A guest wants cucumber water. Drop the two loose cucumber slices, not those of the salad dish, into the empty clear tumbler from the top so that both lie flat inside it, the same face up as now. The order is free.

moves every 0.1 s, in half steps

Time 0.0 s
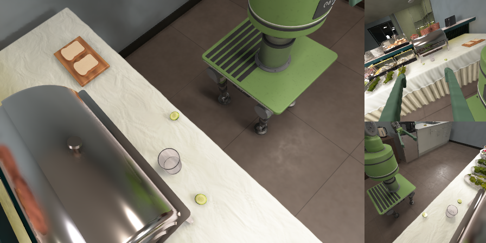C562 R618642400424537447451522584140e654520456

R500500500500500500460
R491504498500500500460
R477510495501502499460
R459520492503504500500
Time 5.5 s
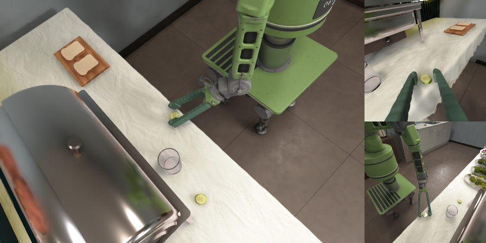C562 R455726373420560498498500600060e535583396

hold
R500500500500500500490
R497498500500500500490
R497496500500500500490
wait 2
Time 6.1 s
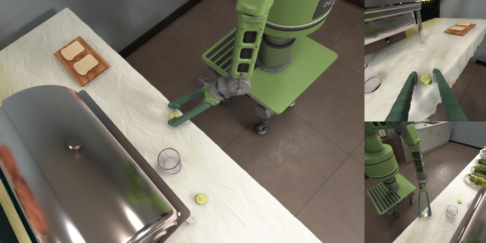C562 R455726373420560498498500600055e535583396

R500502500500500500484
hold
hold
hold
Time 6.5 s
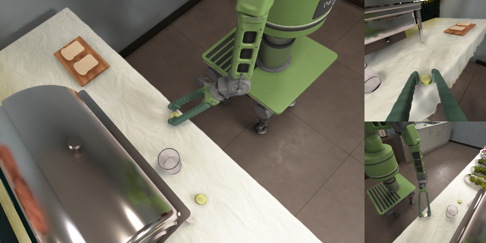C562 R455726373420560498498500600046e535583396

hold
hold
R500498500500508500500
R500498500500518500500
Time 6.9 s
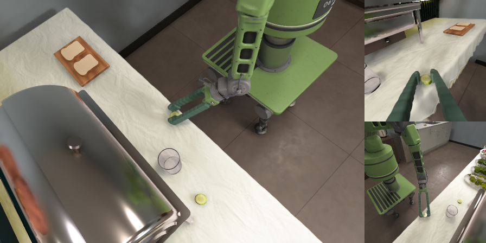C562 R455726373420560499499500600039e536583395

R500500500500526500500
R500500503500528500500
R500500503500528500500
R500500503500528500500
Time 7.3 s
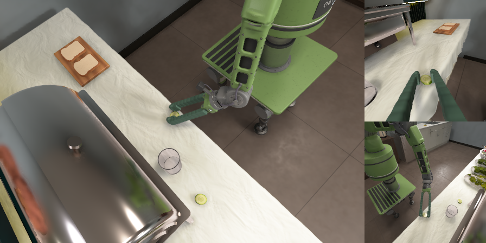C562 R455726373422560516520500598039e539587393

R501500501500526500500
R501500501501520501500
R501502501500512500500
R500500500500504500500
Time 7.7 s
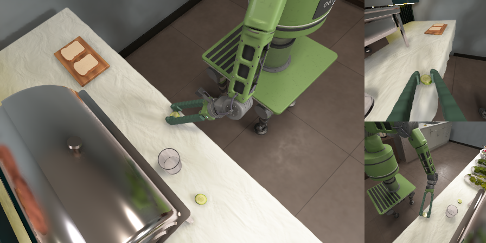C562 R455726374425560528535500594039e540592391

hold
hold
hold
R500500500500498500521
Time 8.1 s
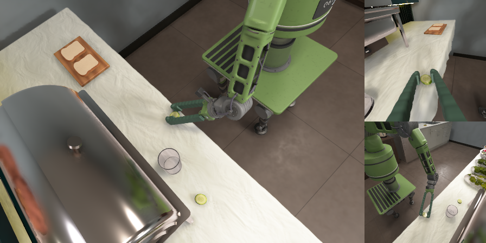C562 R455726374425560528535500594039e540592391

hold
R499500499500490500500
R499500499500482500500
R499500499500472500500
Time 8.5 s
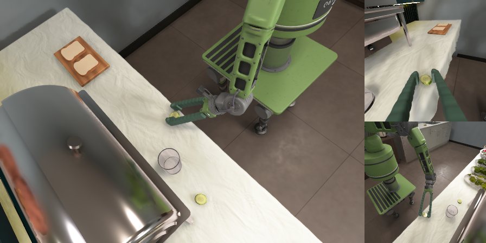C562 R455726373423560521526500597051e540589392

R500500497500464500500
R500500497500462500500
R500500497500462500500
R500502497500462500500
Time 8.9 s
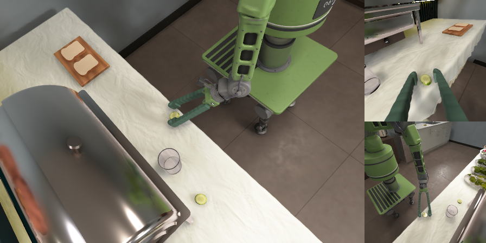C562 R455726373420560501501499600060e536584395

R500500497499460499500
R500500497499460499500
R501500496500462500500
R501500496500466500500
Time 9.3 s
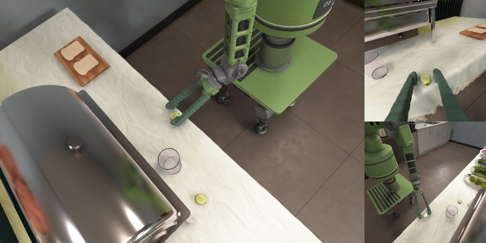C562 R455726373424560476469500595060e527581402

R501500496500470500500
R501500499497478500500
R501500499497486500500
hold
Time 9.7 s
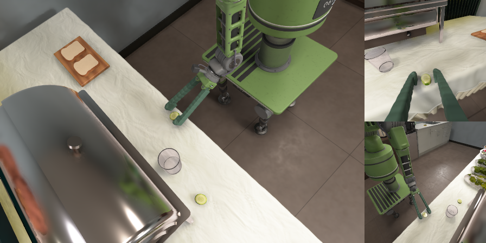C562 R455726372428560465456500590060e521580408

hold
hold
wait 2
R499498499500496500474
hold
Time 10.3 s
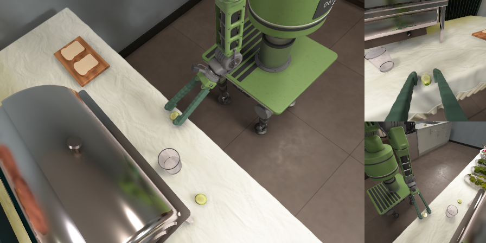C562 R455726372429560464455500589060e520580408

R497498500500496500500
R500500500
hold
hold
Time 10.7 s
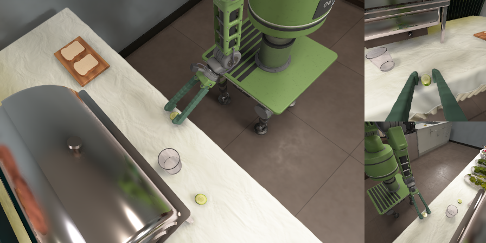C562 R455725372429560463454501589047e520580409

hold
hold
hold
hold
R499486499
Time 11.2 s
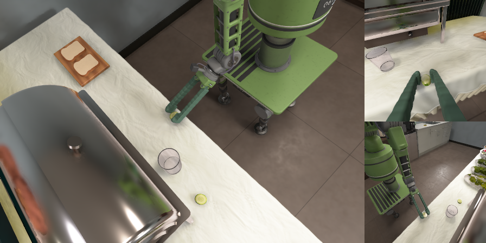C562 R455726372429560463454501589034e520580409

R498472496
R501462490503502500500
R502460483
R499468483
